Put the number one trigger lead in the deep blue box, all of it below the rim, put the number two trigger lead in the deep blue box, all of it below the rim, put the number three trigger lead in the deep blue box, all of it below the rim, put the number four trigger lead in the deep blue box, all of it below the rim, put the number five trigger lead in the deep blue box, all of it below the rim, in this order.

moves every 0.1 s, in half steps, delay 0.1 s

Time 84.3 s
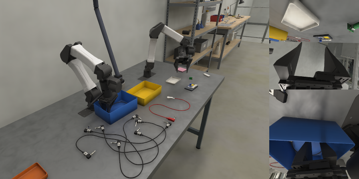C529 R458651455507599513412500547024 L594637566494566425600502493075

R544458538507502496500
R557422546513510494503
R554384543519522494500
R542364530519538494500
R526364509513554494500
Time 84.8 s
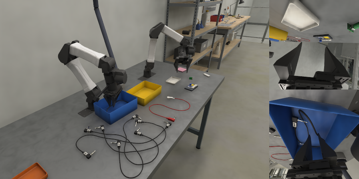C529 R467640460512598517411503546024 L594637566494566425600502493075

R515386487507570502500
R506420468505584514500
R502454451503596527500
R503476436498602534500
R505488427491604532500
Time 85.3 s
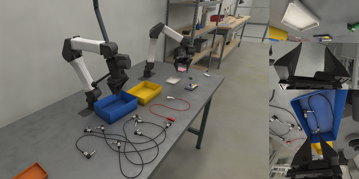C529 R473621454516598512441500581027 L594637566494566425600502493075

R509492420481606524497
R512494414472606517500
R518494409463608509500
R524494404457606503500
R528496398454606496500
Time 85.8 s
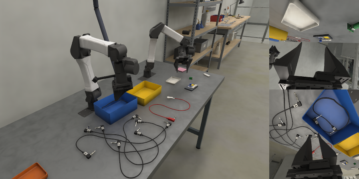C529 R475621441505600494495506600024 L594637566494566425600502493075

R529498397451606490500
R529504394450606483500
R531506396449606478500
R534510393446604473500
R536512393447602467497
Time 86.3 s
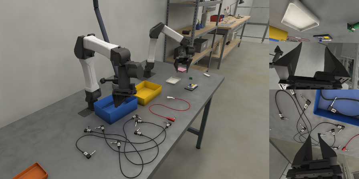C529 R478622427500596471545526585024 L594637566494566425600502493075

R539512393446600463497
R539518393446598457500
R538524395448596453500
R535534394449594449500
R531548396451592445500
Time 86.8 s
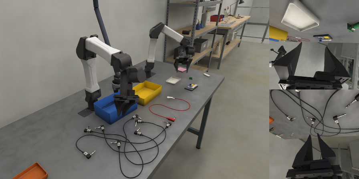C529 R484626409495583445589529536021 L594637566494566425600502493075

R528562395454588445500
R528576395459578445500
R526580402465564451500
R524572418473546463500
R519554437
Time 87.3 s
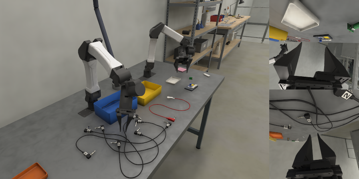C529 R486639395489574433599507492021 L594637566494566425600502493075

hold
hold
hold
hold
hold
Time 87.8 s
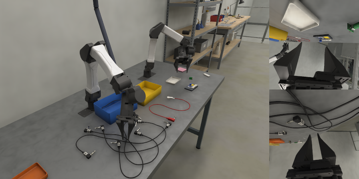C529 R489641390491571430599499487021 L594637566494566425600502493075

hold
hold
hold
hold
hold
